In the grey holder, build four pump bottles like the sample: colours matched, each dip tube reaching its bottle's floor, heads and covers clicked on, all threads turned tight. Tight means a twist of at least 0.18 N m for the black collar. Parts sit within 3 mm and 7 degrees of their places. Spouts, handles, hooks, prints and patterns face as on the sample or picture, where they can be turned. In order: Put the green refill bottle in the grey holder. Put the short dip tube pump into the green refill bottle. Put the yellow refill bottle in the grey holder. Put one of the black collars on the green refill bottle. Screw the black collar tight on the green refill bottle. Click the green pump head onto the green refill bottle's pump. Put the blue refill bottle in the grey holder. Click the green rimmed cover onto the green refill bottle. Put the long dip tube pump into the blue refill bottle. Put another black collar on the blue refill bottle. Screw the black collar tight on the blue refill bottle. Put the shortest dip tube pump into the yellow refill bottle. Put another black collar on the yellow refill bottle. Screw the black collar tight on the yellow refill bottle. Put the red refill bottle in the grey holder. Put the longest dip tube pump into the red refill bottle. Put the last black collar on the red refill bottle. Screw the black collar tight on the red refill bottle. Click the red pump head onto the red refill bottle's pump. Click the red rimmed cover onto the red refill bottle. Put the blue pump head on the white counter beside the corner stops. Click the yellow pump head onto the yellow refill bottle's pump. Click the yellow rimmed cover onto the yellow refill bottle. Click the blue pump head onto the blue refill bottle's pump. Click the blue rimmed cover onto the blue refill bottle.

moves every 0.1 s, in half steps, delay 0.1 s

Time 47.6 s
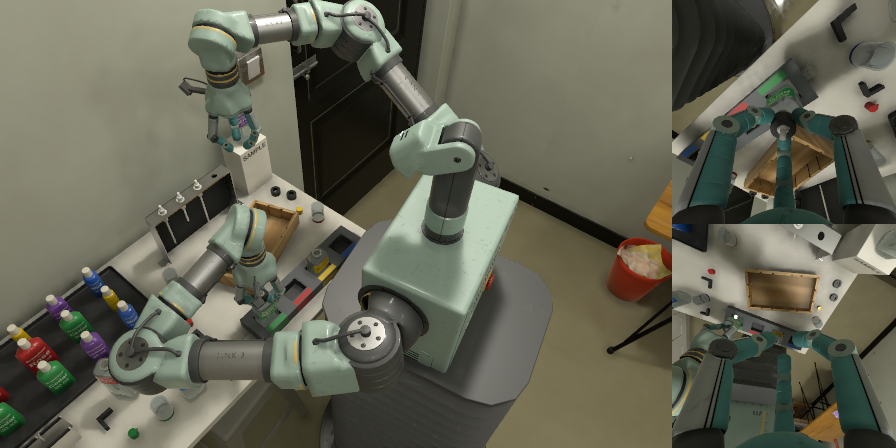C550 R444670452500600500573500568024t500480646i517510646m483510647e508625480 L454734396500600500419500441023t500519646i517489646m483491647e420687337

L502496499501632502500
L504496498500632500500
L504498498500632500500
L502498499500632500500
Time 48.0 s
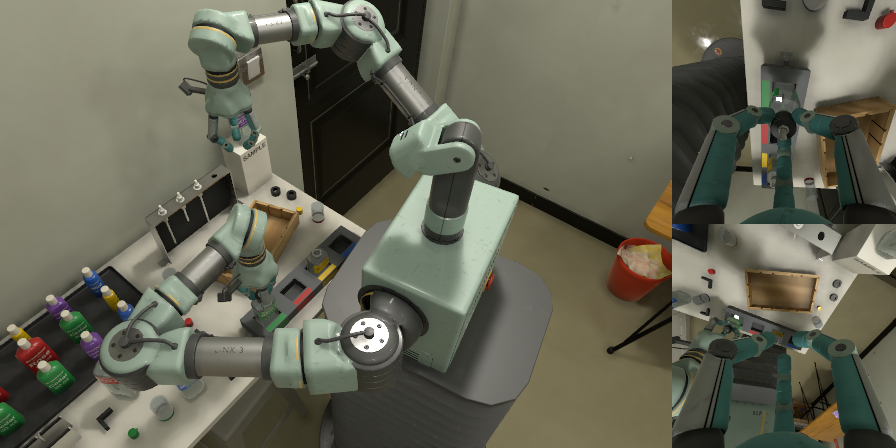C550 R444670452500600500573500568024t500480646i517510646m483510647e508625480 L454734396500600500401500517023t500519646i517490646m483491646e420680336

L502498499500632500500
L503498501500632500500
L503498501500632500500
L503498501501632502500
